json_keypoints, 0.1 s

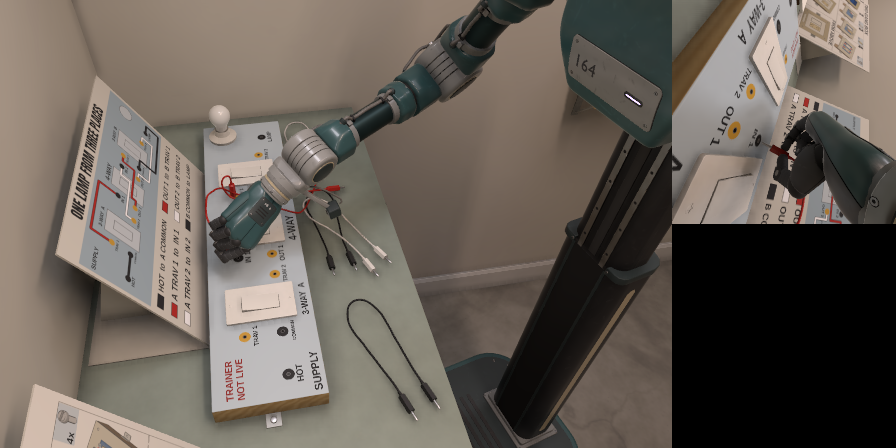R 541 -267 70, 61 -46 -65, 59 80 -2, 0, tips 18 34 106, 19 55 108, 7 45 63, -10 43 56, -22 42 51. Base. Camera 609 394 787, -28 -63 -72, -92 39 1
{"arm": {"points": [468.5, -211.7, 148.0, 535.1, -275.6, 70.7, 547.3, -259.2, 70.3], "thumb": [17.8, 34.5, 106.4], "index": [18.7, 54.9, 108.3], "middle": [6.7, 44.9, 63.0], "ring": [-10.4, 43.3, 56.1], "little": [-22.4, 41.6, 51.2]}, "base": [0.0, 0.0, 0.000]}

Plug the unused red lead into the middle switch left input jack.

{"arm": {"points": [468.5, -211.5, 142.8, 535.3, -275.2, 65.5, 547.2, -259.1, 65.1], "thumb": [18.7, 44.3, 101.4], "index": [20.6, 45.1, 102.2], "middle": [6.7, 44.9, 62.9], "ring": [-10.7, 42.7, 56.6], "little": [-22.1, 41.6, 51.1]}}
